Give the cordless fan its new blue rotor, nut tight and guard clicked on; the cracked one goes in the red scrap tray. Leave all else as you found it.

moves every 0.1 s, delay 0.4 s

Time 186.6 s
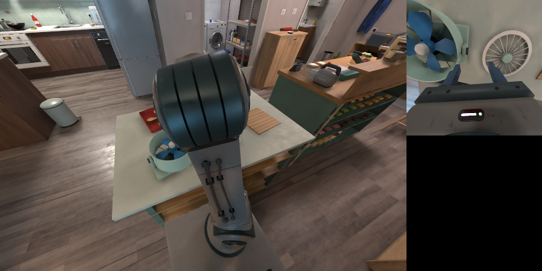C546 R497612370499600500568500573066e498522288 E478546

R536526519500490500500
R528521515500493500500
R519513510
R509506505501499500500
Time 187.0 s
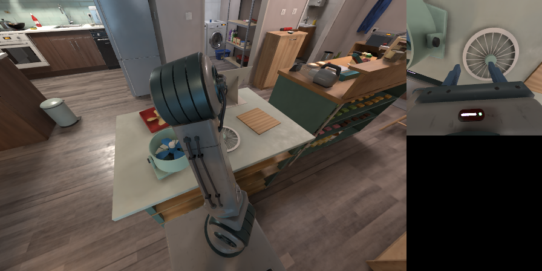C546 R514622380500600500555500583066e493527303 E478546

hold
hold
hold
R500510500
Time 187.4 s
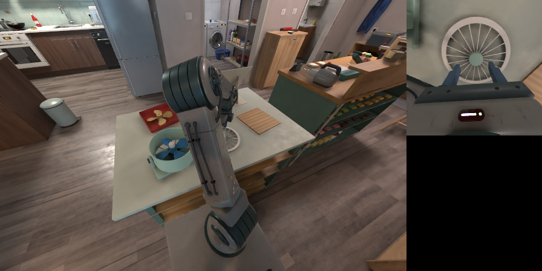C546 R526632386500600499546501589066e494532316 E478546

R499520500
R499525500
R500524500
R500520500
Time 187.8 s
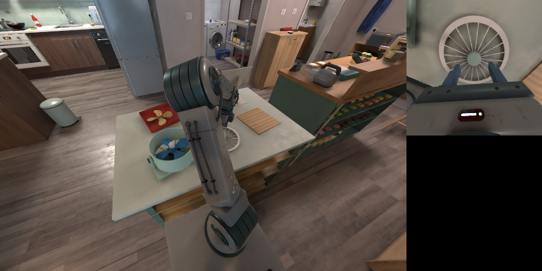C546 R527632387500600500546500589066e494532316 E478546

R500515500
R500507500
hold
R500500500
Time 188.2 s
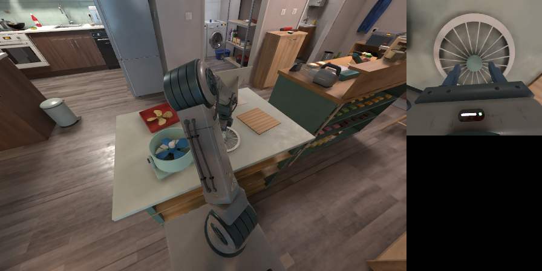C546 R526641387500600500546500589066e493535321 E478546

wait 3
R500500500500500500460
R500500500500500500460
R500500500500500500460
R500500500500500500460
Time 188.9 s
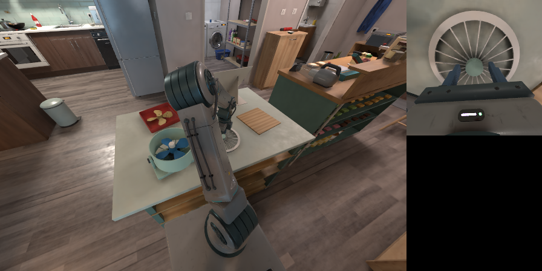C546 R526645387500600500546500589066e492536323 E478546

hold
hold
R499492499
R498479499
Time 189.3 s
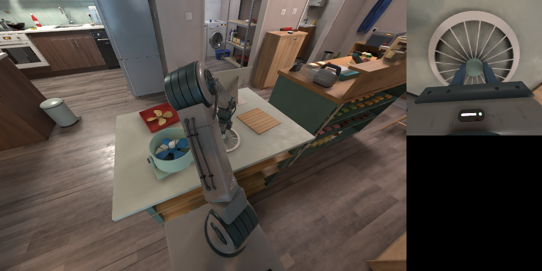C546 R526645387500600500546500589040e492536323 E478546

R493464496500497500500
R486454492500493499500
R480450488500485499500
R477450487499475500500
R475452486499467500500
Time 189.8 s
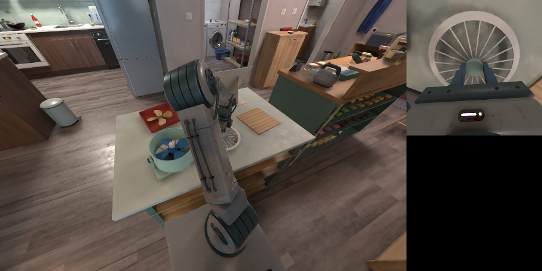C546 R526639387500600501546500589040e493534321 E478546

R473455485499463500500
R467465482499462500500
R459480478499462500500
R452491475499462500500
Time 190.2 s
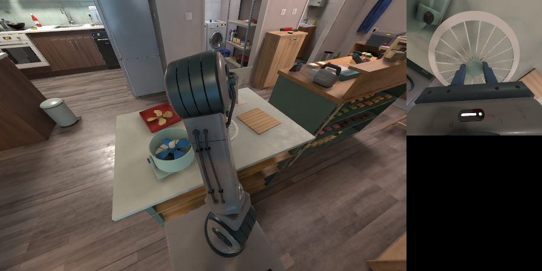C546 R517619382500600500520500598040e498526305 E478546

R450497473500462500500
R450499473500462500500
R450499473499462500500
R450499473499463500500
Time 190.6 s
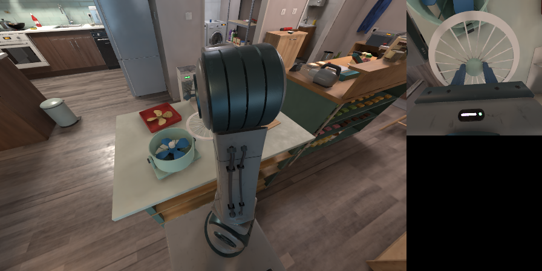C546 R502606373500600500465500593040e509520291 E478546

R450499473499464500500
R455499475500470500500
R464499480500480500500
R478499488500489501500
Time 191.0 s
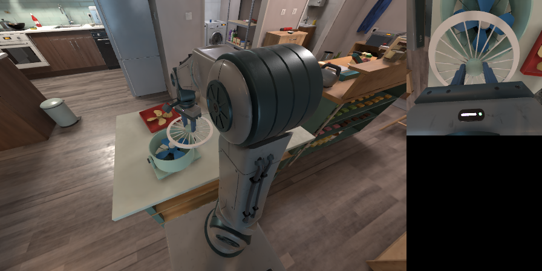C546 R481606362500600500420500560040e514519286 E478546

R491499495
hold
R500500500499500500500
hold
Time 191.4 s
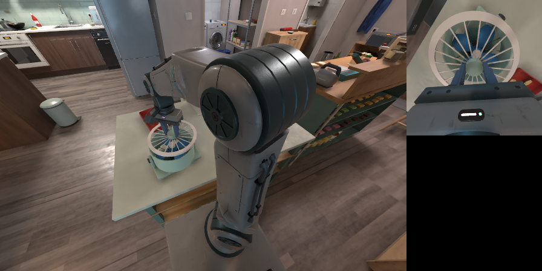C546 R464605352501600501403500526040e513519285 E478546

hold
R500511500
R499521499
R499522499
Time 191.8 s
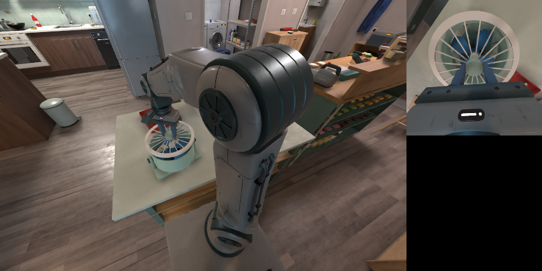C546 R463605352500600500403500524040e512519285 E478546

R500515499
R500510500
R500509500
R500508500
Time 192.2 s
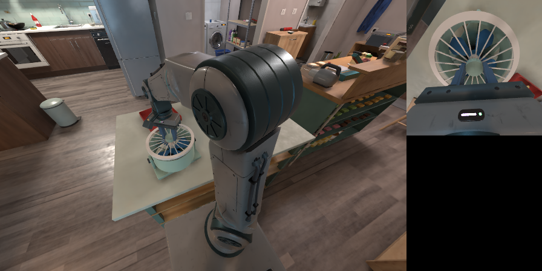C546 R462611351500600500403500524040e510519285 E478546

R500509500
R499512500
R499514500
R499514500
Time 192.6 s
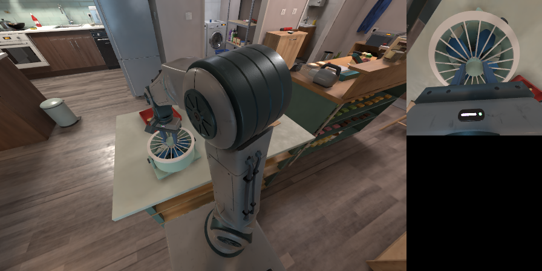C546 R462615352499600500403499524040e508520286 E478546

hold
hold
R499508500
R499503500
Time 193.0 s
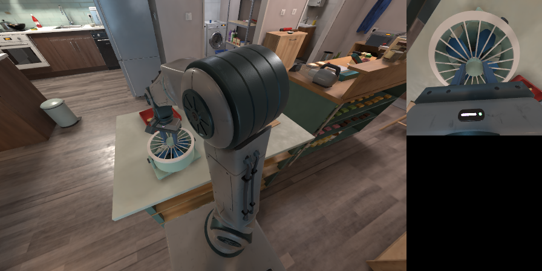C546 R462616352499600500403499524040e507520287 E478546

R499499499
R499497499
hold
hold
R499497500500500499540
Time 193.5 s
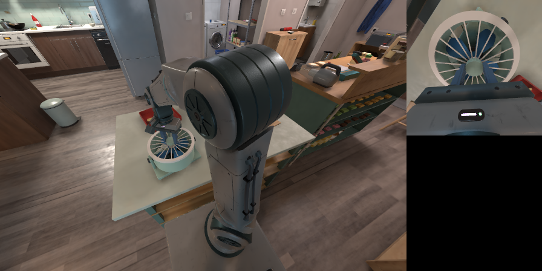C546 R462615352499600500403499524040e508520286 E478546

R499497500500500499540
R499497500500500499540
R500499500500500500511
R500498500
R501489499
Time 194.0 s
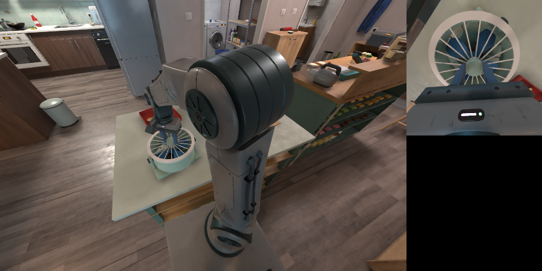C546 R462615352499600501403499524054e508520286 E478546

R501477498500499499500
R505466494500496500500
R509460489499491500500
R516460481499485500500e540499490
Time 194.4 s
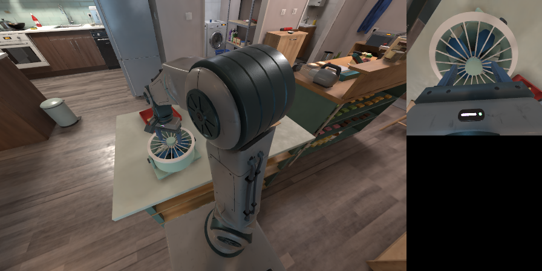C546 R462614352500600501403499524080e509520286 E478546

R520464475500481499500e548501491
R522467472500478499500
R522469473500478500500
R517476478499481500500
